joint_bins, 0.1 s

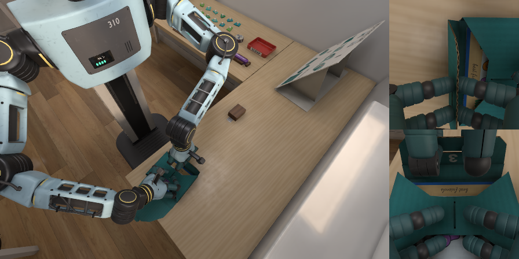R joints 57 43 -81 81 114 -56 9, 469 -84 17, -12 69 -71, 99 17 0, 18, tips 19 -17 109, 19 17 109, -19 17 109, -19 -16 109. L joints 73 15 -92 85 -106 79 -9, 454 -8 39, 1 -4 -100, 17 -98 4, 0, tips 19 7 108, 19 -7 108, -19 -7 107, -19 7 109. Torso joints 663. Base. Camera 658 -131 694, -37 33 -87, 66 75 0

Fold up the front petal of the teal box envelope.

128 128 128 128 128 128 128 40 128 128 128 128 128 128 128 128 128 128 128 128 117 149 134 142 127 102 118 7 128 130 128 128 126 128 128 126 128 128 130 128 128 128 128 128
